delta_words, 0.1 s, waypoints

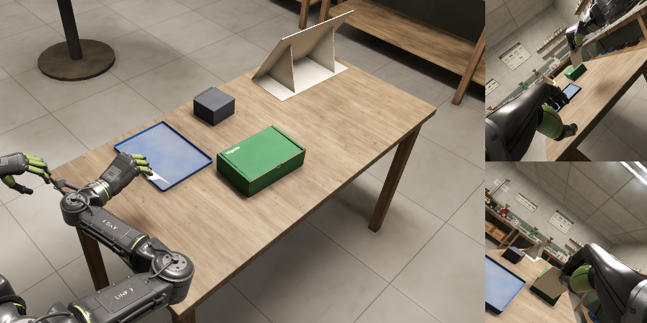R -232 888 898, 48 61 63, 36 -79 50, 0, tips 15 39 124, 21 51 125, 4 50 124, -12 46 121, -28 49 109. L -529 969 897, 44 88 18, -81 47 -34, 44, tips 15 -17 125, 21 -76 125, 4 -77 125, -13 -78 121, -28 -79 109. Base. Camera 1921, 3 69 72, 100 -5 0

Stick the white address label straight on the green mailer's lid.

R left 1 away 1 tipaway 0t499509497i499494498m500496499r500500500l500500500 L away 1 tipaway 0 close 1t500500500i499500501m500500500r500500500l500500500 B501468520
